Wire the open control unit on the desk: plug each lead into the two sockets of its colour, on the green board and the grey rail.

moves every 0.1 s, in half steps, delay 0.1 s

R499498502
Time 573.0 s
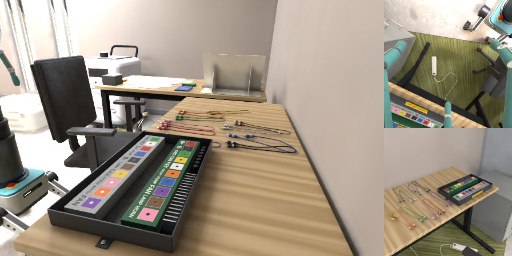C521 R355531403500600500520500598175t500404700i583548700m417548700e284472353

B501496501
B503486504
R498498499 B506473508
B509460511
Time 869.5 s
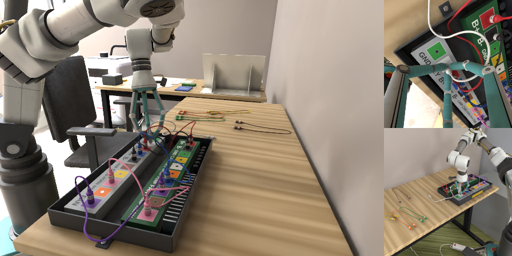C521 R470572416513596475527472408007t500491698i508505699m490505699e486478354

R502512501
R504512501
R503512503
R503516503
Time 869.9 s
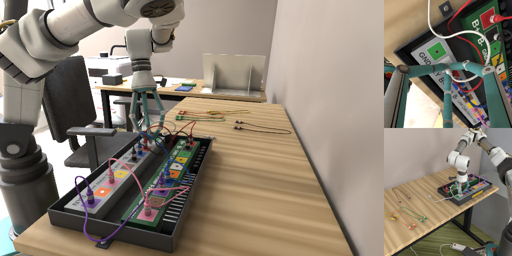C521 R470572416513596475527472408007t500491697i508505699m490505699e486478354

R501520504
hold
hold
hold
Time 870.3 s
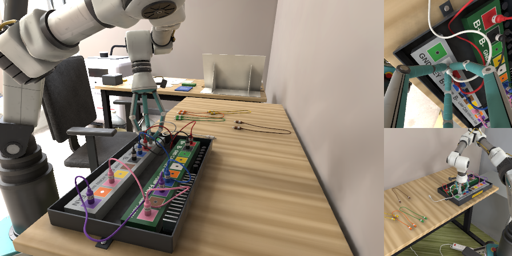C521 R470573416513596474527472408007t500491697i509505699m490506699e487479355

R501516503
R501518503
hold
hold
R501506503t500507498i485490493m515490493
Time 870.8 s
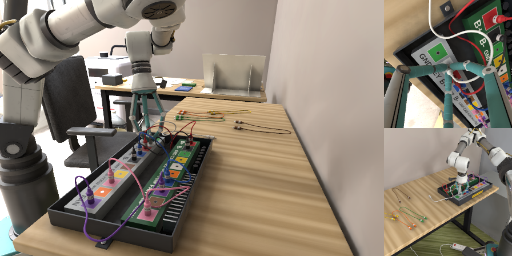C521 R470574416513596475527472408007t500492697i509506699m491507699e487479355

R501498503t500497501i497497498m504497498
R501496503t500491502i505502500m496501500
R501494503t500491503i506503501m495502501
R501488504t500493502i506503501m495503501
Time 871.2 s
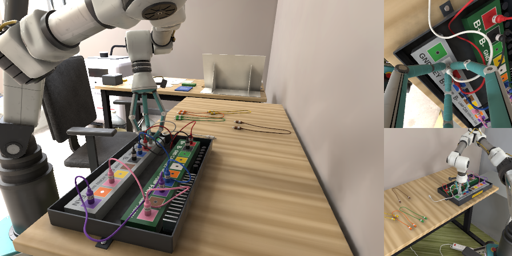C521 R470573416513596475527472408015t500486698i511507699m488507699e487479354

R501480504t500498501i503502501m497502501
R504460506501506496500i501500500m499500500e481478481
R509440512501516492500e480466485
R519430524504532482500e478454501
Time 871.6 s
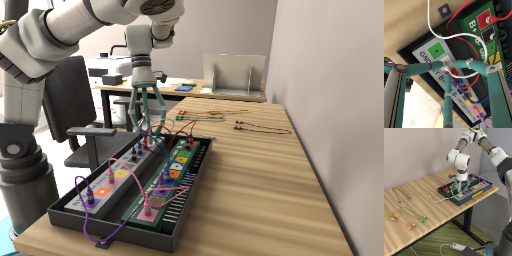C521 R471568416513596475524473407023t500482700i516509700m484509700e486477353

R527434537507546475500
R537456547510562465500
R542478555514574460500
R547500561518580455500e501456570
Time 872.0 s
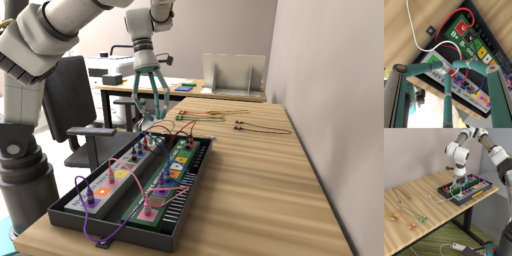C521 R476557423522594474490476403023t500482700i516509699m484509700e483468358

R548514561523582453500e499460576
R548520561528582450500e498466578
R548522561530582449500e500472578
R550522562534580451500e500480580
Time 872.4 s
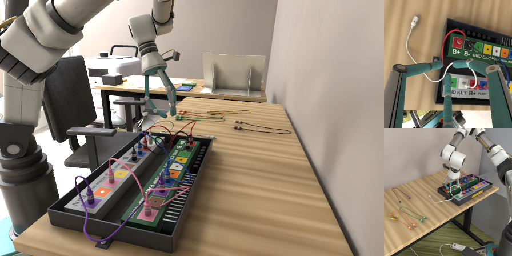C521 R486558433536589473440500420023t500482700i516509699m484509700e484461373

R550522564536578451500e500484580
R548524563541576451500
R548524561543574449500
R548530561545572450500
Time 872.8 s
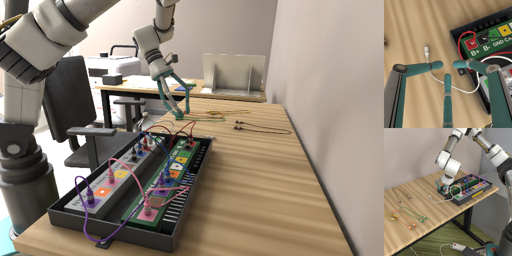C521 R496561444549583472415537462023t500482700i516509699m484509700e485459390

R549536560547568451500
R545544554545562456500
R537548547541552461500e501524570
R526542535531536471500
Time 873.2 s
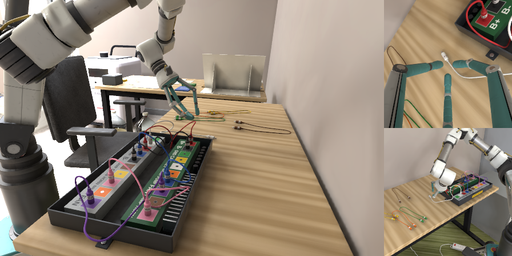C521 R505567454560575471425565511023t500482700i515509699m484509700e485462406

R517532525522524480500
R510518514
hold
hold
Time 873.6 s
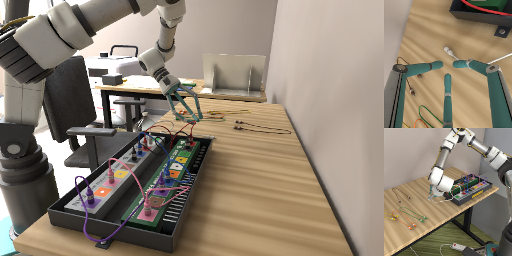C521 R508572458564571471435570529023t500482700i515509699m484509700e486466414

hold
R508508496500500500500
R514512490500502500500
R526520479500504500500e518516468
R538526471500504500500e528532455
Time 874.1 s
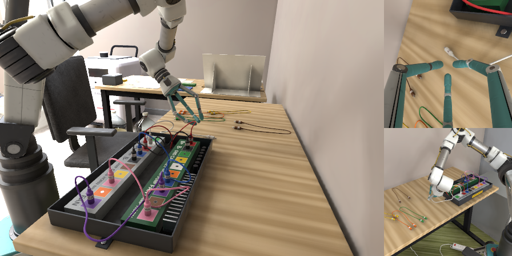C521 R509572457564571471436571530023t500482700i515509699m484509700e486466413

R547534463500504500500e532544445
R549540464500504500500e536556440
R541538472
R531534479
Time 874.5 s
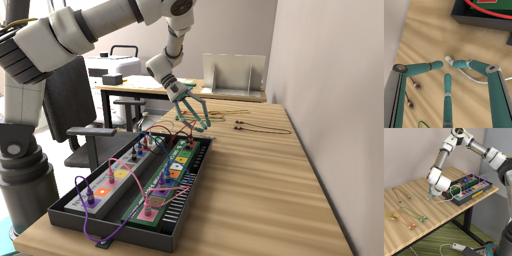C521 R517578451563571469436570532023t500482700i515509699m484509700e492474405

R518526490499502497500
R510522497
R504516501
R502512501t500504500i497499500m503499500
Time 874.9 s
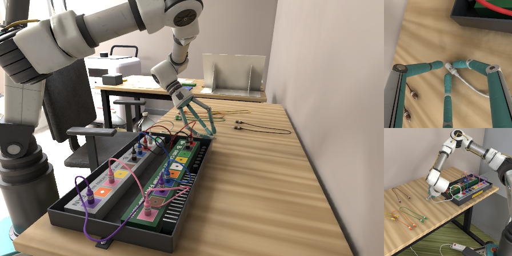C521 R521582448563571468437571533023t500482700i515509699m484509700e494479403

R502510501t500506500i496498500m505498500
R501512503t500506500i496498500m505498500
R501510503t500502499i498500499m502500499
Rt500505498i494498498m506498498
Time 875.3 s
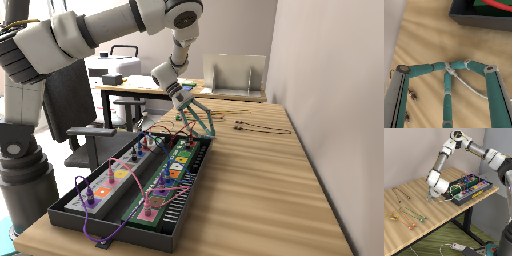C521 R521584448564570468438571533013t500488700i512505699m488505699e494480403

R502502501i493499498m506498498
R501494503
R499488502
R499480502i494497498m507498498
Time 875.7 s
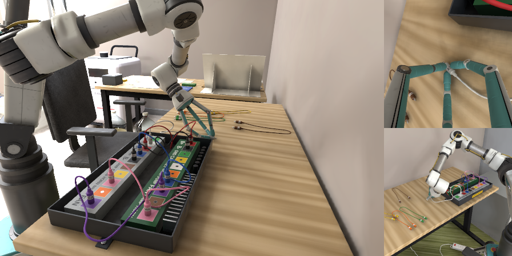C521 R521583448563570468438571532009t500491699i511505699m489504699e494480403

R497466497500498500500t500501500
R494452492499496497500
R483440477498492495500i493498498m507499498
R473438463495488490500e478442454
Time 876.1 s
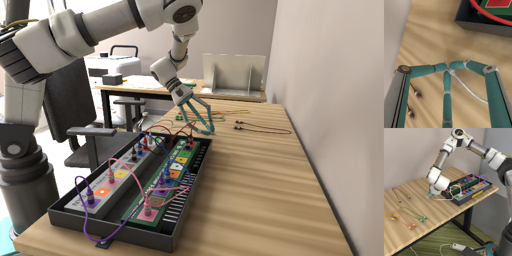C521 R520577447564570469438571532009t500491699i512504699m490504699e493476400

R457450441493482483500i493499498
R447468427493476478500
R446492424491476478500
R453508433490480480500t500503499i493498498m507498498
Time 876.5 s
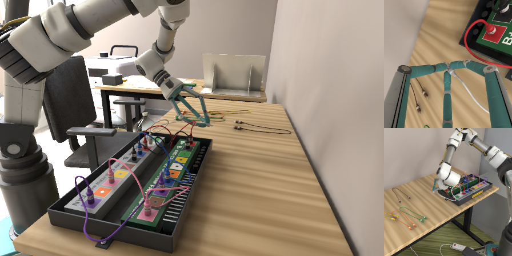C521 R514567437574563474442578523009t500491699i511505699m490504699e490468393

R466514452493486485500e500502513
R478516471495492490500e500500517
R490520486e503506516
R497526497
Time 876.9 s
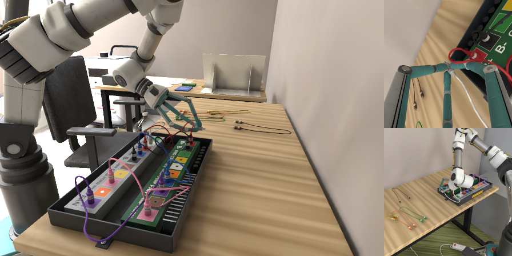C521 R508568428582554480448584514008t500492698i511505699m490504699e490467394

R500528500
R501528503
R503526503t500501500i495499499m505499499
R501522503t500497501i498500500m501501500
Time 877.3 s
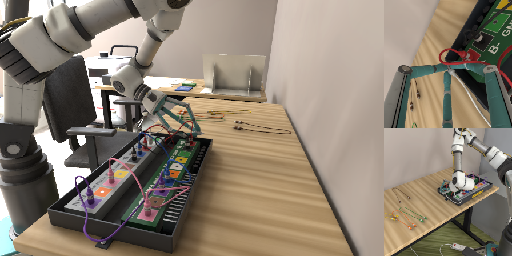C521 R507572427583553480449585513008t500492698i511505699m490504699e491471397

R499518502t500495501i500501500m499502500
R501516503t500495501i500502501
Rt500496500m500503500
Rt500498500m500501500
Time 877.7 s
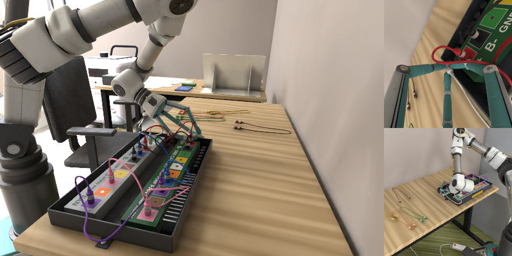C521 R507575427583553480449585513013t500487699i512506699m488506699e492474398

R501506503i500503500
Ri495499500m503498500
hold
Rm503498500
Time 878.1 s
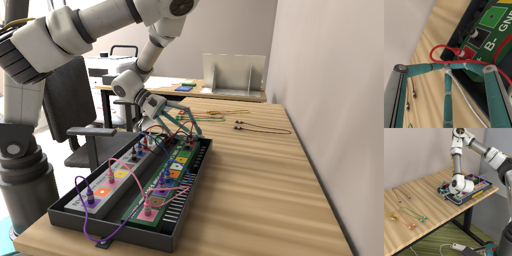C521 R507575427583553480449585513014t500484700i511504699m489507699e493474399

Rt500504499i496499499m503498499
Rt500507498i492497497m507496497
hold
Rt500507498
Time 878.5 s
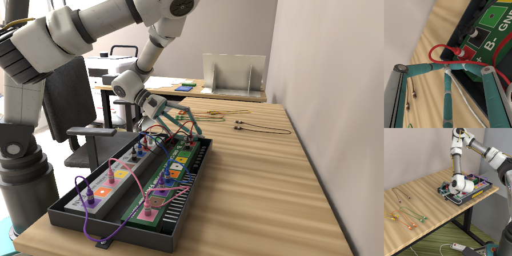C521 R507575427583553480449585513011t500485699i509504700m490506699e493474399

hold
hold
hold
R501494503t500511497i488493495m512493495
R502482501t500517494i480489490m519489491
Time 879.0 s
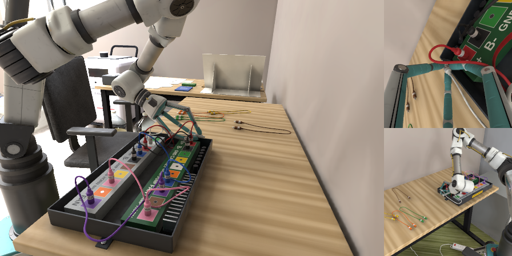C521 R507575427583553480449585513011t500485699i508504700m491505699e493474399

R499458496500500506500t500518493i478488489m522487490
R498436487502500513500e468434402
R496410469505500527500t500517494e440418326
R494398451510500539500e415438263
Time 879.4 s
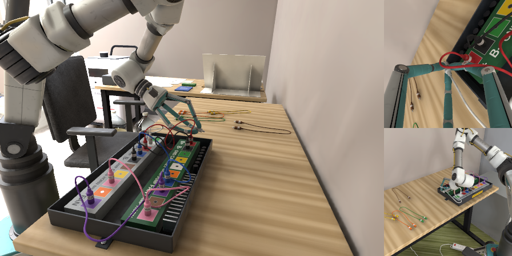C521 R507567425580557480445582514008t500488698i507505699m491505699e490468390

R491406440513500549500
R491422435514500556500
R492444432516498563500
R492462425518498570500e433652316
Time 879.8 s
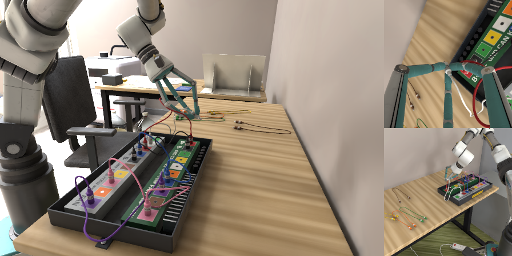C521 R504552414558580485423560520008t500488698i507505699m491505699e475463347

R493478417518498576500e451676356
R492492406520498583500e460672397
R493504398520498588500e461642425
R491522397520498583500e461606448
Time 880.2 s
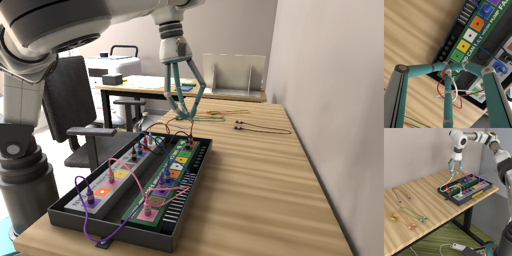C521 R499549399513599498404513524008t500488698i507505699m491505699e466490320

R493540411517498574500
R494562432513500555500
R495574454508500539500
R497574473503500522500
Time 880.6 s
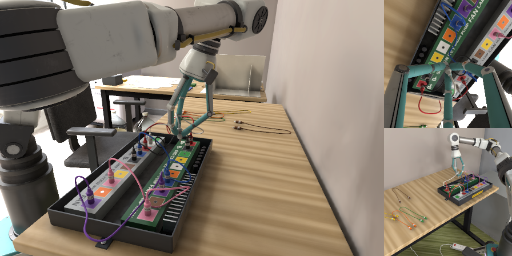C521 R495556384470595509408469522008t500488698i507505699m491505699e461505314

R498566489
R501548498499500504500
R502532501
hold
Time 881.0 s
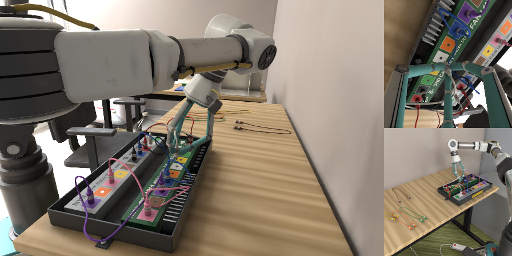C521 R494566381463592510410462522008t500488698i507505699m491505699e459508312

R501508503
hold
hold
hold
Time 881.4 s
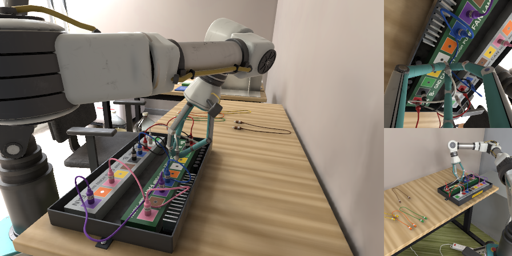C521 R494568381463592510410462522008t500488698i507505699m491505699e459509312

R506504500505502491500
R511506498508504484500
R510510497507504486500
R506514500
R499514504
